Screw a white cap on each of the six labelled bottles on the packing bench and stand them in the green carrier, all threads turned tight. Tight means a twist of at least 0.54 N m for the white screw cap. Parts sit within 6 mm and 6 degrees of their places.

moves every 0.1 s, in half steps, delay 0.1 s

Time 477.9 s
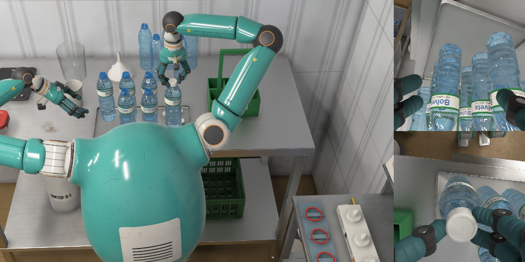C546 R489775580500600500402500480020t500481644i512520646m488517645e560717556 L402803578565572526463500593073t500545645i512456646m488456646e324770500

R555464587501514498500
R556464585500512500500
R557466584501512498500
R561468579501512498500 L500500500
R575476562503508499500e513510498
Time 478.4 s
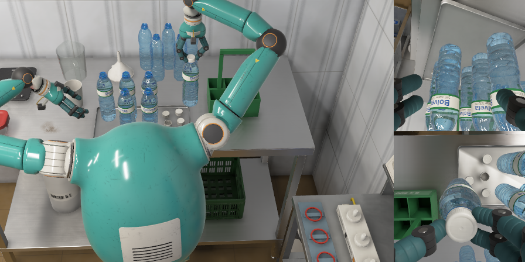C546 R505766603500600499400500492020t500481644i512520646m488517645e563721559 L402803578565572525463500593073t500545645i512456646m488456646e324770500

R592484541503506499500e530516487
R602492522e540522481
R606496510
R605502508
R604498507
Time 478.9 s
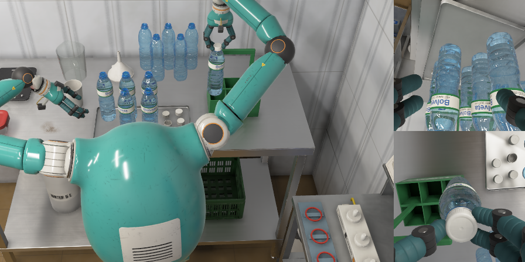C546 R530763614500600500400500497020t500481644i512520646m488517645e571727556 L402804578565572525463500593073t500545645i512456646m488456646e324770501

R601498507
R596500507
R584502509
R568502510t500534481i500467483m500472486
R545500509
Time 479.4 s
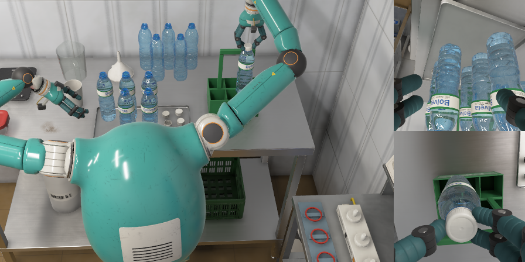C546 R557764616500600500400500497020t500481644i512520646m488517645e580735551 L402803578565572525463500593073t500545645i512456646m488456646e324770501

R528500506e499496497
R514500503
hold
hold
hold
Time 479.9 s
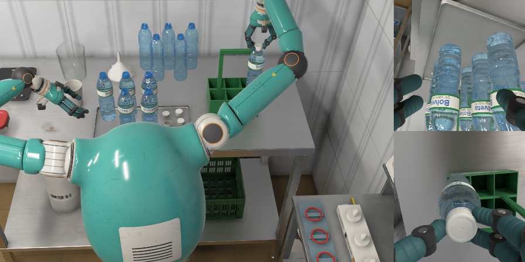C546 R564765618500600500400500497020t500481644i512520646m488517645e580735551 L402803578565572525463500593073t500545645i512456646m488456646e323770501

hold
hold
R497496501
hold
hold
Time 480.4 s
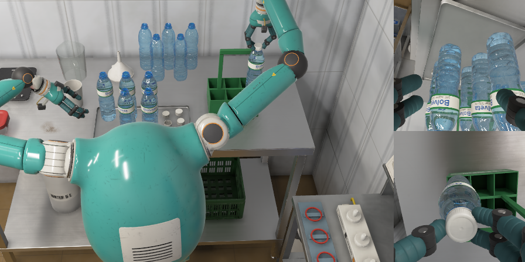C546 R564765618500600500400500497020t500481644i512520646m488517645e580735551 L402803578565572525463500593073t500545645i512456646m488456646e324770501

hold
hold
hold
hold
hold
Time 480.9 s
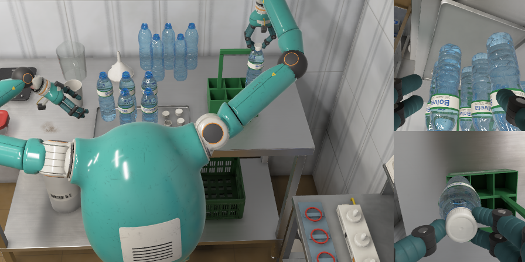C546 R564765618500600500400500497020t500481644i512520646m488517645e580735551 L402803578565572525463500593073t500545645i512456646m488456646e324770501

hold
hold
hold
R501498503
R502500505499500502500
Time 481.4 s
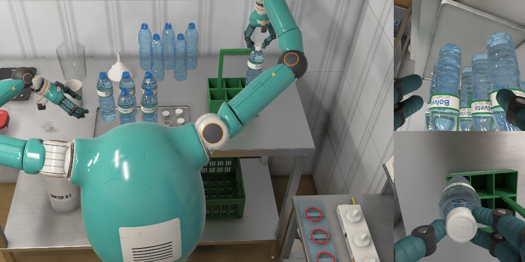C546 R564765618500600500400500497020t500481644i512520646m488517645e580735551 L402803578565572525463500593073t500545645i512456646m488456646e324770501

R502502508501500503500
R502504508
R502504505
R501506503499500502500
R499506502
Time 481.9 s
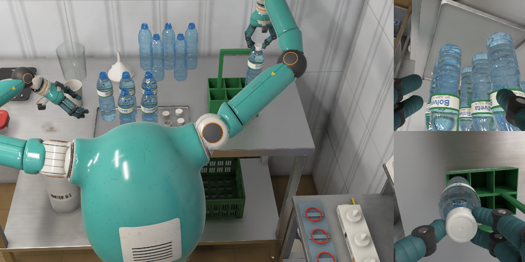C546 R564766620499600500400499497020t500481644i512520646m488517645e580735552 L402803578565572525463500593073t500545645i512456646m488456646e324770501

R500506500
R500506500
R500508500
R500508500
R499508497
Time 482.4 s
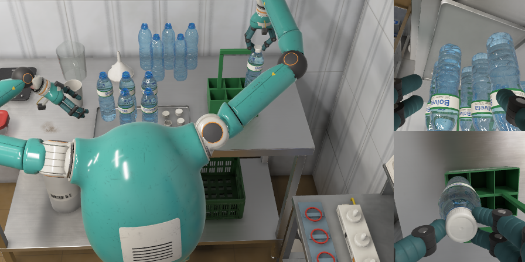C546 R564769620498600500400498497020t500481644i512520646m488517645e581736552 L402803578565572525463500593073t500545645i512456646m488456646e324770501

R499506497
R500504500
R500502500
hold
hold
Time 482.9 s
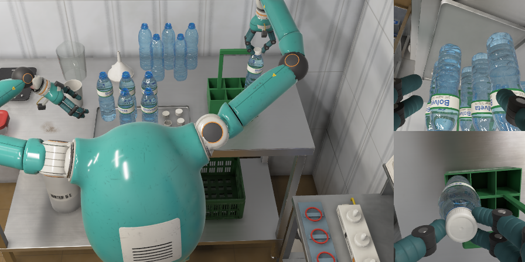C546 R564771620498600500400498497020t500481644i512520646m488517645e581737551 L402803578565572525463500593073t500545645i512456646m488456646e324770501

R498498499
R498514499
R499536502
R500558504498500499500
R502570505
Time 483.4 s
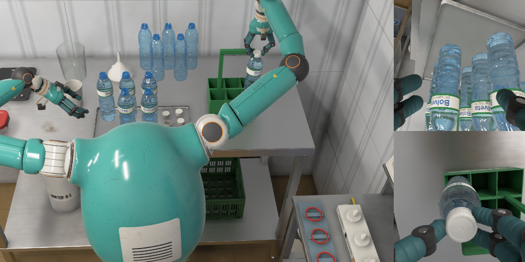C546 R564776620498600500400498497020t500481644i512520646m488517645e583739551 L402803578565572525463500593073t500545645i512456646m488456646e324770501

R500562504497500501500
R498542504
R499518502
R500504500500500500500
hold
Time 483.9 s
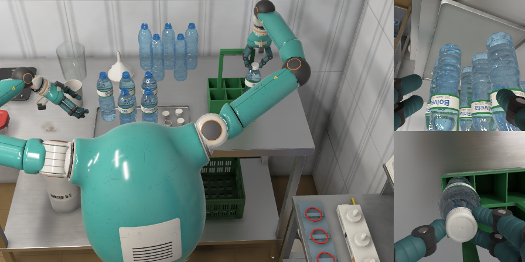C546 R564790622498600498400498497020t500481644i512520646m488517645e584743551 L402803578565572525463500593073t500545645i512456646m488456646e324770501

hold
hold
hold
hold
R498500499
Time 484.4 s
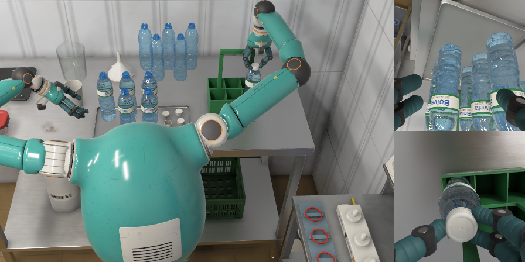C546 R564790622498600498400498497020t500481644i512520646m488517645e584743551 L402803578565572525463500593073t500545645i512456646m488456646e324770501

R500504500
R500506500i500467482
R500506500
R500504500
R500504500
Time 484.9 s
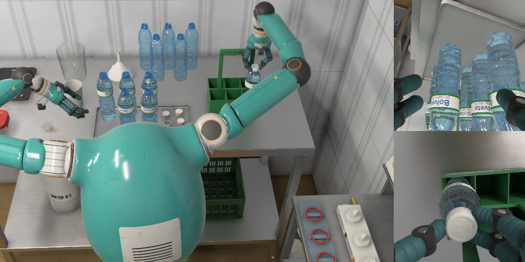C546 R564792622498600498400498497020t500481644i512520646m488517645e585743551 L402803578565572525463500593073t500545645i512456646m488456646e324770501

R500508500
R500496500
hold
hold
hold
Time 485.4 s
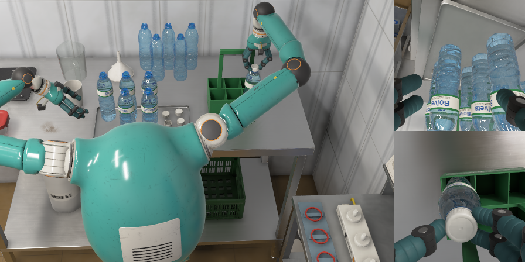C546 R564792622498600498400498497020t500481644i512519646m488517645e584743551 L402804578565572525463500593073t500545645i512456646m488456646e323770501

hold
hold
R501500498t500520492i500480492m500484494 L515500501
Rt500502500i500498500m500498500 L535502503
R500500500t500499500i500501500m500501500 L559506505500498500500
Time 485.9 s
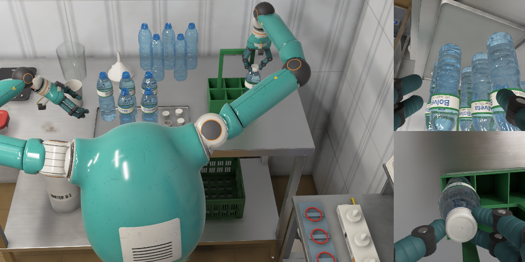C546 R564792622498600498400498497021t500480644i512520646m488517645e585743551 L403803578565572525463500593073t500545645i512456646m488456646e324771502

Rt500498500i500502500m500502500 L579508507
Rt500497499i500503499m500503499 L587508507
R501498498 L583506507501498498500
R501482494i500502500m500502500 L562504504
R500462491m500502500 L539502503
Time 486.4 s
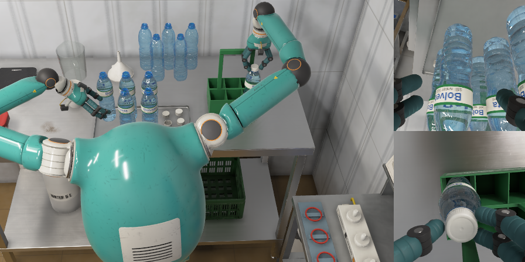C546 R564792622498600498400498497029t500476644i512524646m488521645e585743551 L423806580565572526462500593073t500545645i512456646m488456646e327777519

R500446488 L520500502
R494440485m500502500
R476456485t500498501i500501500m500503501
R456476485i500502500
R431492485t500497501m500502501
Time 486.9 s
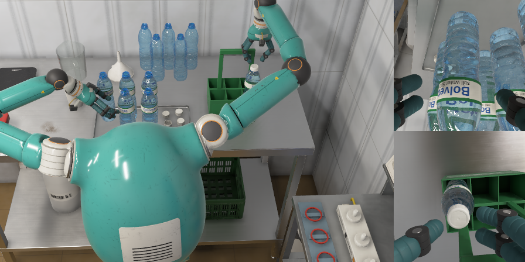C546 R562779618498600498400498497032t500475644i512525646m488524645e584741550 L429806580565571526462500593073t500545645i512456646m488456646e329778525

R409500482m500502501
R397504480e478476515
R392506480e473470517
R391506479499498502500e468470521
R392512477499492502500
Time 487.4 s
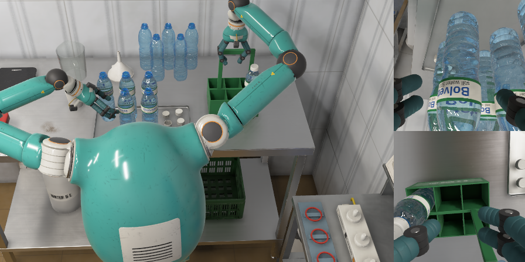C546 R538779613499600498400499497037t500473645i512526646m488526647e579736554 L429806580565571526462500593073t500545645i512456646m488456646e329778524

R398530478500476500500
R408552477502456501500
R423572478501438503500
R435584478501426503500e478502527
R439588478504420502500e473506533
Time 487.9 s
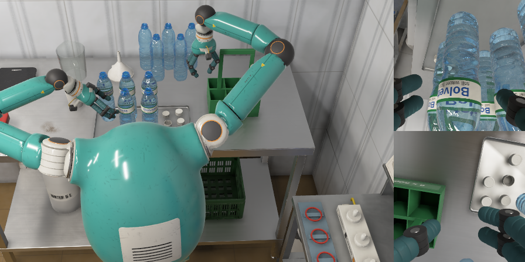C546 R512790607500600498406499467037t500473645i512526646m488526647e571732562 L429806580565571526462500593073t500545645i512456646m488456646e329778524

R439590478504418502500
R442592477502422501500
R449594481502432501500
R464596487502452501500
R481592494502474501500e475524534
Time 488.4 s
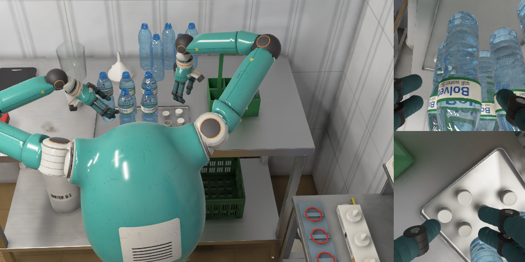C546 R496815601501600499452500412037t500473645i512526646m488526647e562736573 L429806580565571526462500593073t500545645i512456646m488456646e329778525

R493572496500490500500
R498548499
R500524500
R502508501502500501500
hold
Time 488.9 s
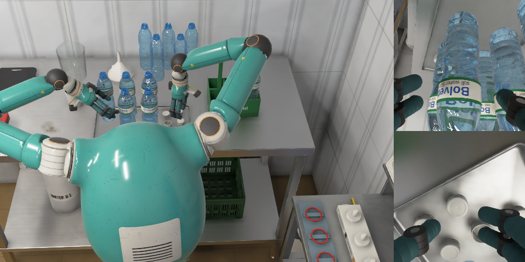C546 R493832600501600500463500407037t500473645i512526646m488526647e557741579 L429806580565571526462500592073t500545645i512456646m488456646e329778524

hold
R500498500
hold
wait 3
R502516501 L513508505
R504532502 L530514512502498501500
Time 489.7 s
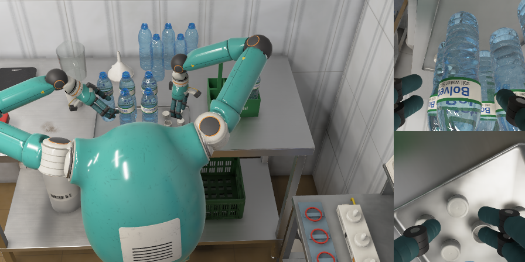C546 R494832600500600500463500407037t500473645i512526646m488526647e557741579 L429806580565571526462500593073t500545645i512456646m488456646e329778524

R503546504 L544520520
R503550504499500502500 L549524522
R502542501 L542522519
R502528501 L532512513
R500514500 L515506506
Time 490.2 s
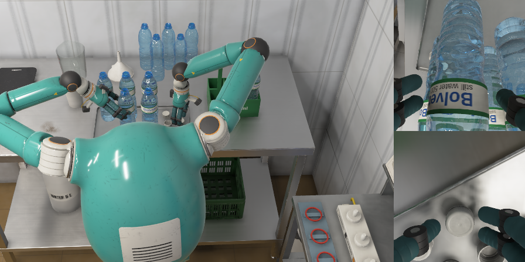C546 R494843601500600499463499407037t500473645i512526646m488526647e556746583 L439812585564572527461500592073t500545645i512456646m488456646e336783536

hold
hold
L500500500
hold
hold
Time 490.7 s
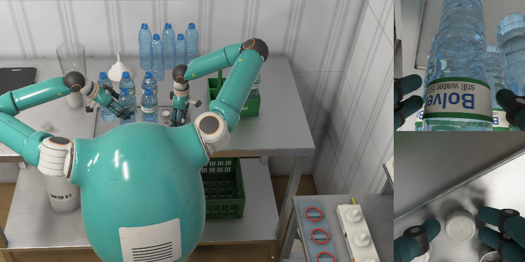C546 R494845600500600500463500407037t500473645i512526646m488526647e555747583 L441812586564572527461499592073t500545645i512456646m488456646e337784538

R500502500
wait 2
Rt500504500i500496500m500495500 Lt500491500i500509500m500508500
R500504500 Lt500488500i500512500m500512500
Rt500504500 Lt500488500i500512500m500512500
Rt500504500i500496500m500495500 Lt500497500i500503500m500503500
Rm500495500 Lt500493498i500505499m500504499
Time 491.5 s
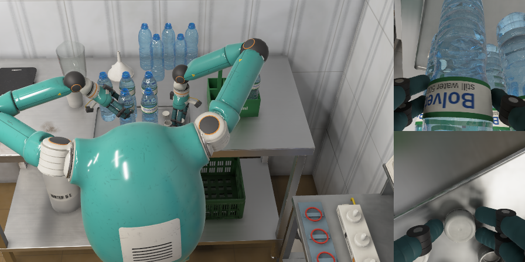C546 R494845600499600500463500407030t500476645i512523646m488523646e555747583 L441812586564572527461499592055t500537646i512464647m488465647e337784538

R502500501t500504500i500496500 Lt500487497i500509498m500508498
R502486501t500502500i500499500m500498500 Lt500486497i500510498
R500466500500494500500t500507498i500496499m500495498e504480489 Lt500485497i500512498m500511498
R498442499500466500500t500512495i500492497m500491496e511472481
R500426500501436498500t500513495i500491497m500490496e518472476 Li500512498
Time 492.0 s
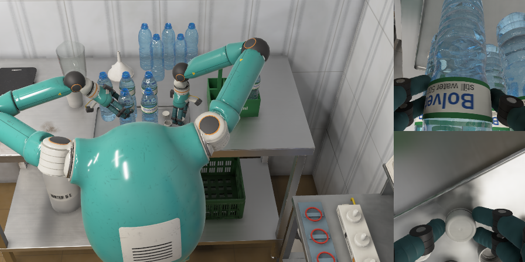C546 R494842601500600500465500406025t500478645i512520646m488520647e556745582 L441812586564572527461500592052t500535645i512465646m488466646e337784538

R500418500501416498500t500513495i500490497m500489497e521476475
R501418498500406500500e520482477
R501418498500402500500e517482477
R500418500500400500500e514480478
R500416500500400500500
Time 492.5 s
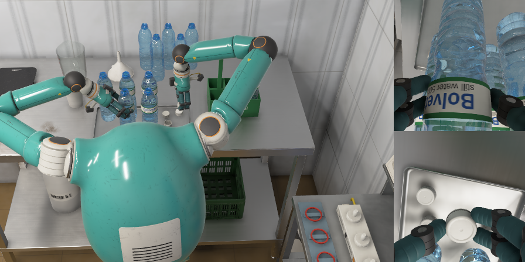C546 R494820600500600500540500408023t500480645i512519646m488520646e561739575 L441812586564572527461500592052t500535645i512465646m488466646e337784538

R500418500500400500500
R498420499502400501500
R496422498501400498500
R492428498501400498500e490484497
R484434496500400500500e484484500
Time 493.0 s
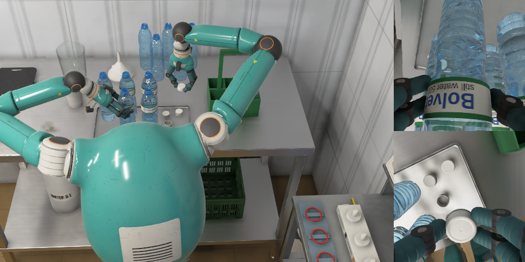C546 R494798600499600500598501478023t500480645i512519646m488520646e563736572 L441812586564572527461499592052t500535645i512466646m488466646e337784538

R479442493500400500500e480490507
R474446493500400500500e476490510
R467456489500400500500e472492514
R459462487502400501500e464494519
R453470486500400500500e461496522
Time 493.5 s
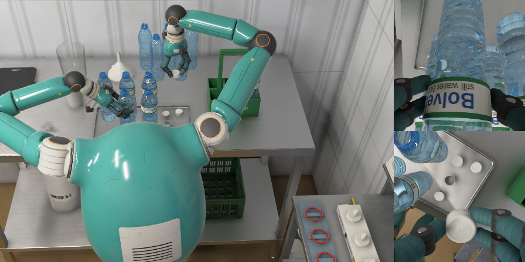C546 R488782598499600500575501566023t500480645i512519646m488520646e558732573 L441812586564572527461499592052t500535645i512465646m488466646e337784538

R450476484500400500500e454498525
R442480482502402501500e448496524
R435492481500402500500e441502529
R427494478502400501500
R424504476500400500500
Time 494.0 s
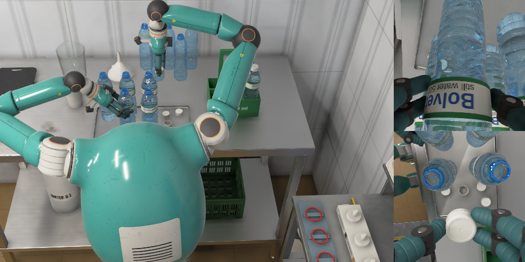C546 R473775594500600500491500600023t500480645i512519646m488520646e545732580 L441812586564572527461499592052t500535645i512466646m488466646e337784538

R422504476500402500500
R422504476501402503500e425510520
R425506475501406503500e428510515
R433506477500416500500e430512512
R449506485500436500500e445512509
